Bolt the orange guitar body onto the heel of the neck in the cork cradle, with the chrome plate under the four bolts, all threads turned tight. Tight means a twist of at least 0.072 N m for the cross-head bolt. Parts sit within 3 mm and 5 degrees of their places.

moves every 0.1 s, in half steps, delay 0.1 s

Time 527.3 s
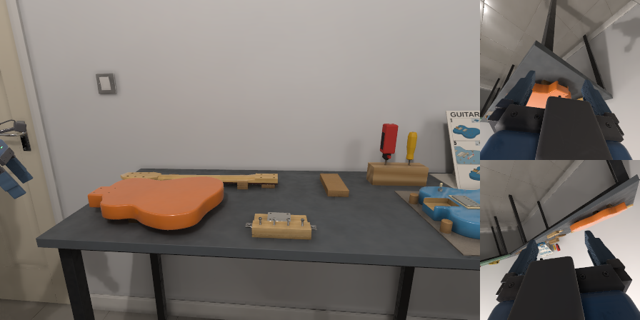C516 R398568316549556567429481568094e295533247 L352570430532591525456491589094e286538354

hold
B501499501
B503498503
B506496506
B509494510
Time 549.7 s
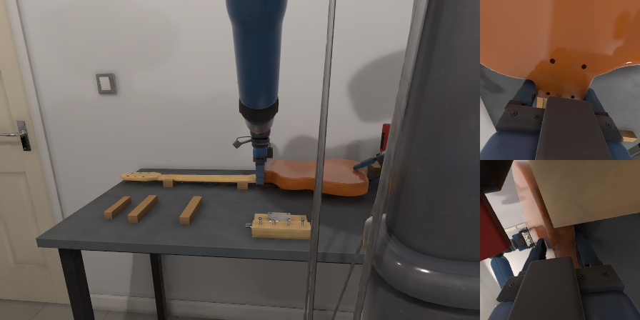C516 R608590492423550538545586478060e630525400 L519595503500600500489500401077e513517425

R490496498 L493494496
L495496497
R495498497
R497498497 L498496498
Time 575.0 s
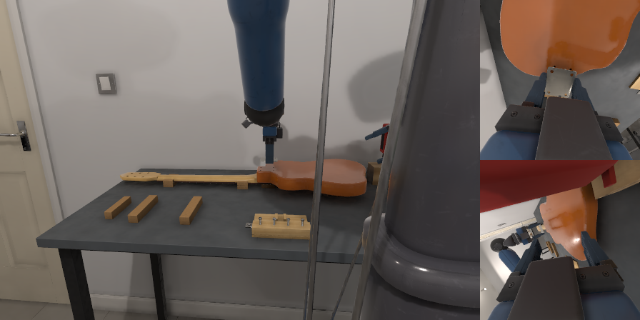C516 R615564487422550537545587478081e630530391 L528576503500600500489500401051e516518423

L497508497
L495516497
L495522497500498500500
L495522497
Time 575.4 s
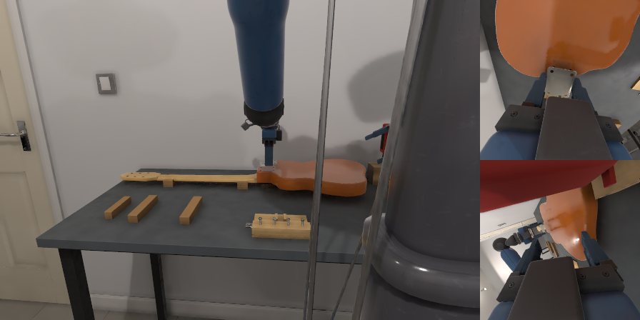C516 R615564487422550537545587478081e630530391 L527580502500600500489500401051e516518423

L495520497
L496518499
L498514500
L500508500
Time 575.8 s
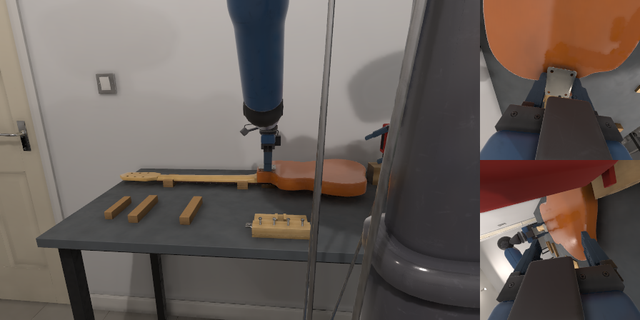C516 R615564487422550537545587478081e630530391 L526583502500600500490500401051e516519423

hold
hold
L500506500500500500510
L500506500500500500508
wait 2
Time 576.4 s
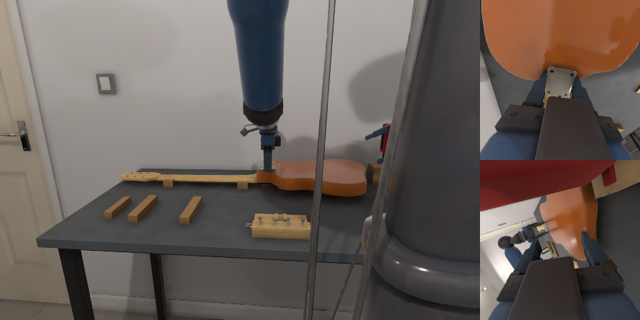C516 R615564486422550537545587478081e630530391 L526584502500600500490500401053e516518423

hold
hold
hold
hold
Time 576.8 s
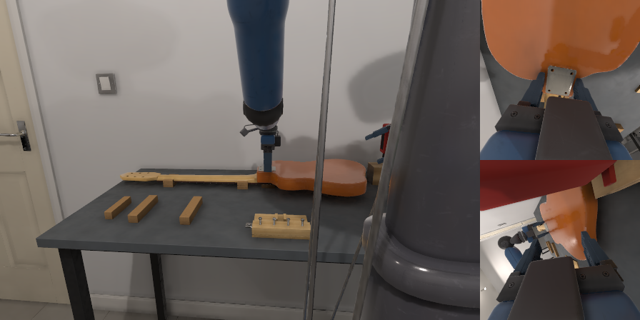C516 R615564487422550537545587478081e630530391 L526584502500600500490500401059e516518423

hold
L500500498
L500496498500500500490
L499488494502500500500
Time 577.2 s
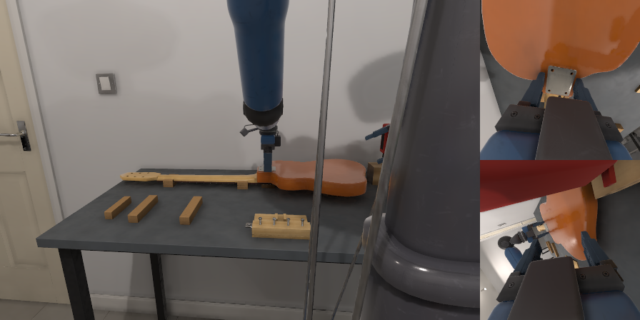C516 R615564487422550537545587478081e630530391 L526583502500600500490500401059e516519423

L498480483506500499479
L495478466511500498500
L493478449515500497469
L490484432519500498500
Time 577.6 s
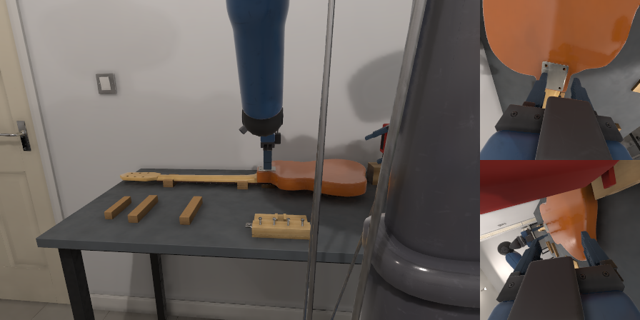C516 R615564487422550537545587478081e630530391 L525579495501600508490508401034e514526412

L488490417523500497486
L487492409526500495500
L486494407525500497500
L486498405519500498500
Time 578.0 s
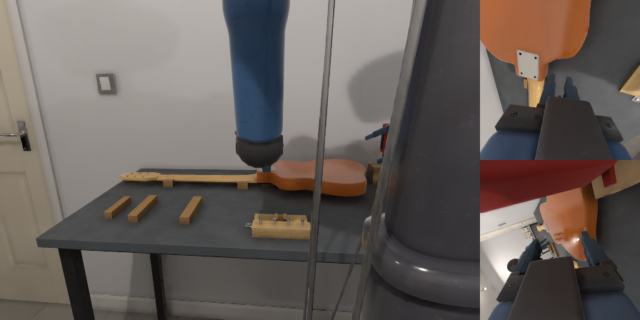C516 R615564487422550537545587478081e630530391 L522577476503597526490526404020e510537384

L487500403511500498500
L487504403500500500500
L487510401492500500500
L486512398483500502500
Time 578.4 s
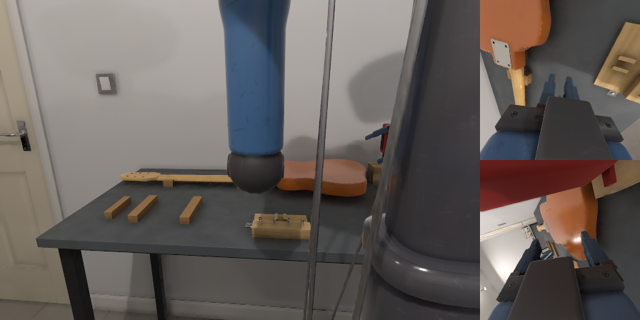C516 R615564487422550537545587478081e630530391 L519578455504596528490528405020e507538361

L484514396477500503500
L486514397475500503500
L486514398475500503500
L486514407477502503500
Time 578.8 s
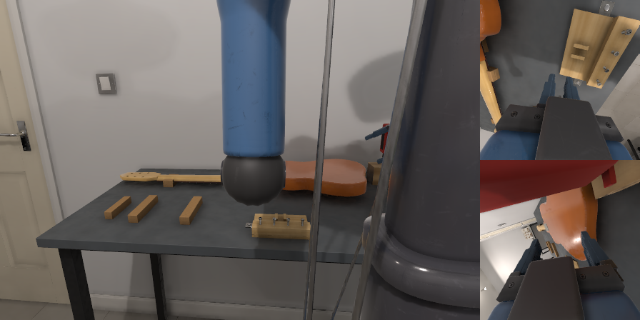C516 R615564487422550537545587478081e630530391 L516581432502599511490511401020e506536348

L488516415481502502500
L492516433487500501500
L494514452491500502500
L496510472
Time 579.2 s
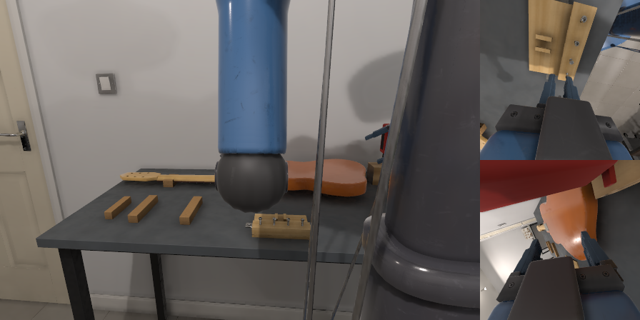C516 R615564487422550537545587478081e630530391 L514584417500600501489501401020e505534338

L499508487
L499504494
hold
hold
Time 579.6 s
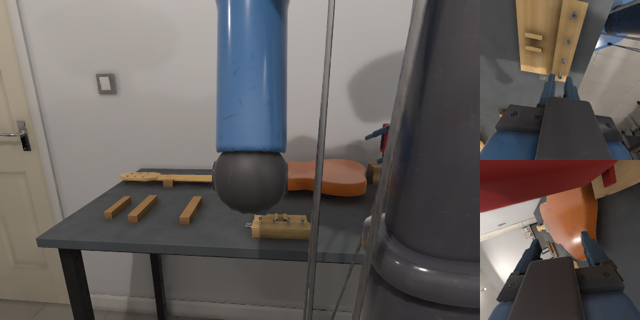C516 R615564487422550537545587478081e630530391 L514585415500600500489500401020e505533336

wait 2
L500504500
L500510500
L500516500
L500520500
L500522500
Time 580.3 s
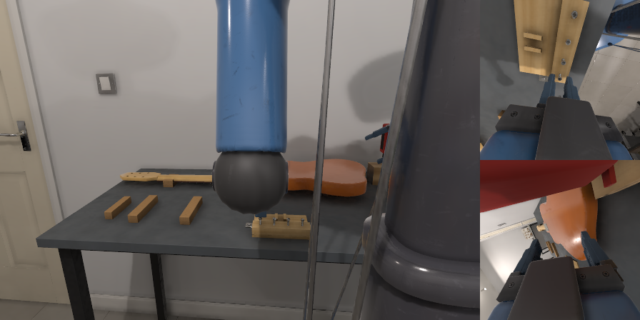C516 R615564487422550537545587478081e630530391 L514588415500600500489500401020e505533336

L500518500500498500500
L500512500
L500506500
L500502500
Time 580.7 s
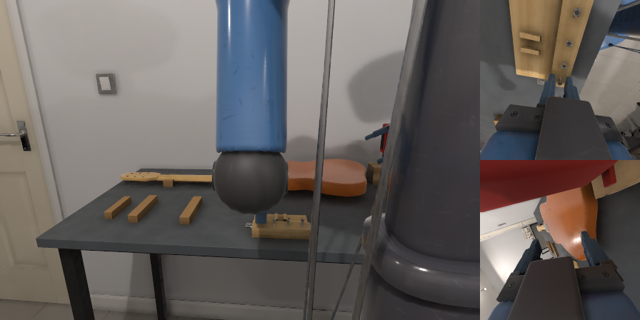C516 R615564487422550537545587478081e630530391 L514591415500600500490500401020e505533336

hold
L500500500500500500479
hold
hold
hold
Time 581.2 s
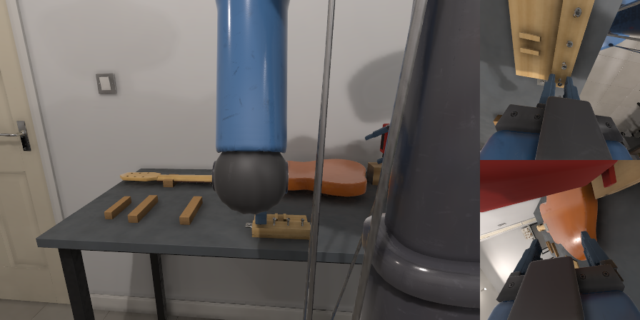C516 R615564487422550537545587478081e630530391 L514591415500600500490500401012e505533336

hold
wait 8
L500498500
L500494500
L500486500
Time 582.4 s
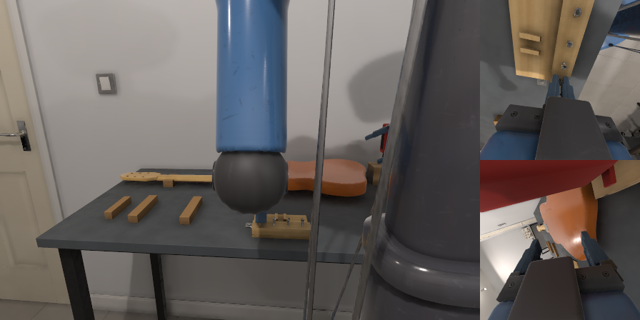C516 R615564487422550537545587478081e630530391 L514591415500600500490500401008e505533336

L500478498
L500472498
L500468500
L500474500
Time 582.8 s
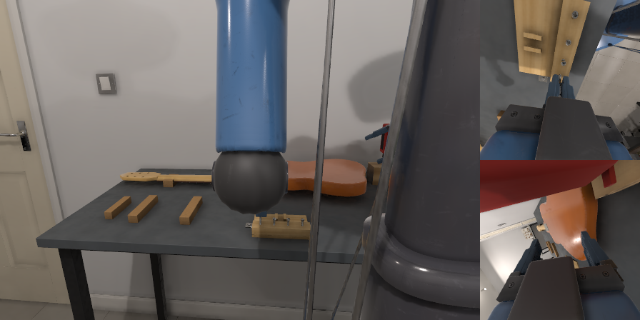C516 R615564487422550537545587478081e630530391 L514585415500600500490500401008e504533336

L500484500
L500492500
hold
hold
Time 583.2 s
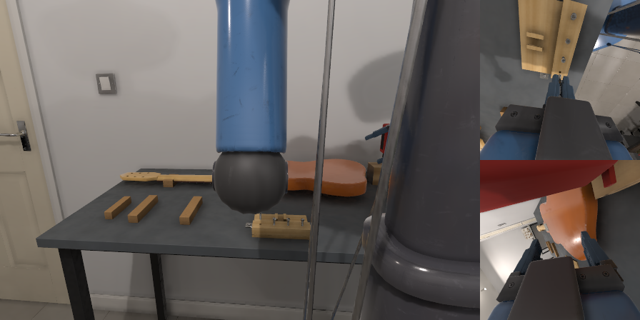C516 R615564487422550537545587478081e630530391 L514583415500600500490500401008e505533337

hold
L501494506
L500488516
L503480533502500498500
L505474550506500499500
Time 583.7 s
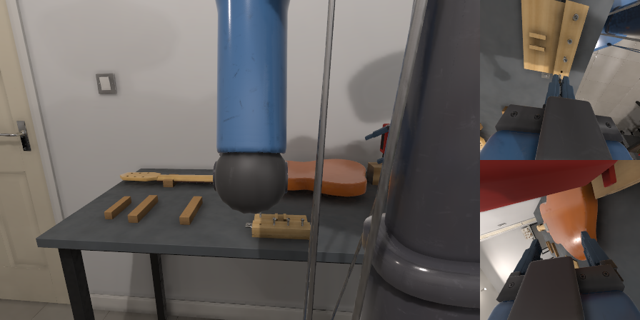C516 R615564487422550537545587478081e630530391 L514581418500600500490500401008e505534340

L507470571513500499500
L507470590519500498500
L508474602523500499500
L509478607527500498500
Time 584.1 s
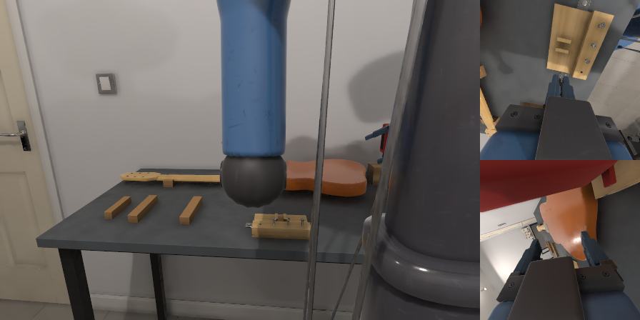C516 R615564487422550537545587478081e630530391 L515575435501599511490511401008e507537354

L509478608527500498500
L507480606525500497500
L508484604517500498500
L508488604
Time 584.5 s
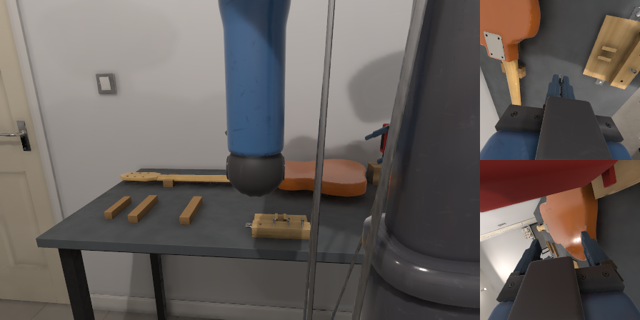C516 R615564487422550537545587478081e630530391 L517571458503596529490529405008e508538368

L510492603496500501500
L511494601485500503500
L511496599479500502500
L509496596477500501500
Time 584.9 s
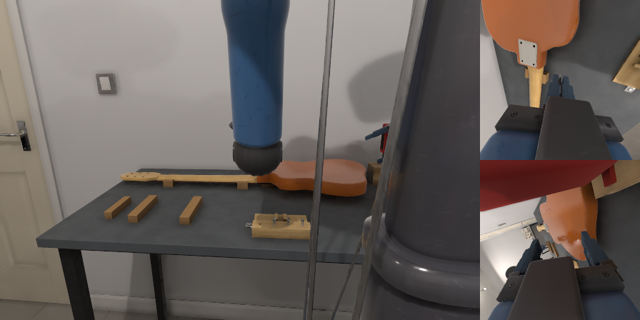C516 R615564487422550537545587478081e630530391 L520569481502597523490523403008e511534395

L509496590477500503500
L508498586479500503500
L507502571483500502500
L502506554487500501500
